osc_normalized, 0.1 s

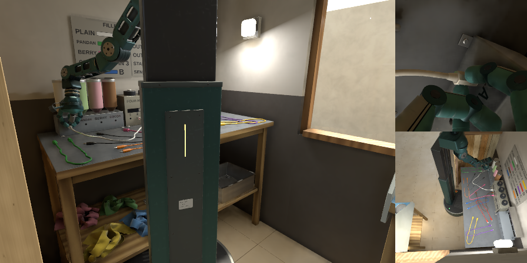R 383 411 51, 36 24 -90, 88 25 41, 22, tips 0 29 106, 12 7 149, -13 7 149. Base. Camera -789 168 298, 92 -31 -25, -32 -95 1

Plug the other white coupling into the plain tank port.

[0.000, 0.000, 0.003, 0.005, 0.006, -0.001, 0.48, 0.000, 0.000, 0.000, 0.003, 0.002, -0.009, -0.002, 0.001, -0.009, 0.000, 0.000, 0.000]
